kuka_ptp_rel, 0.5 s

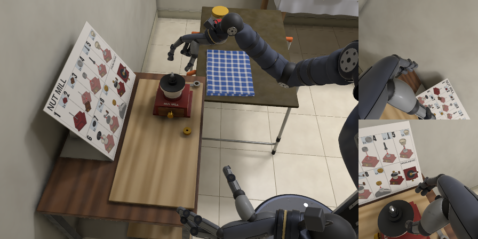R joints 12 38 25 110 38 -81 54, 546 -469 185, 48 41 -78, 66 -75 1, 64, tips 15 10 124, 24 87 125, 6 90 125, -10 40 66, -21 39 59. L joints 34 20 -15 137 23 -84 119, 534 100 362, 54 -84 -9, -79 -54 29, 96, tips 15 12 123, 21 -106 124, 4 -106 125, -13 -107 122, -28 -104 102. Torso joints 709. Base. Camera 598 330 900, -4 -60 -80, -100 7 -1

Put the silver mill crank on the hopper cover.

R: PTP_REL {A1 -7.61, A2 -9.33, A3 4.53, A4 3.00, A5 -17.69, A6 5.72, A7 11.23}
R: GRIP(40.6)
R: SET_thumb({thumb_x -0.1, thumb_y 3.4, thumb_z 0.1})
R: SET_index({index_x 0.0, index_y -9.1, index_z -0.1})
R: SET_middle({middle_x 0.0, middle_y -9.6, middle_z 0.2})
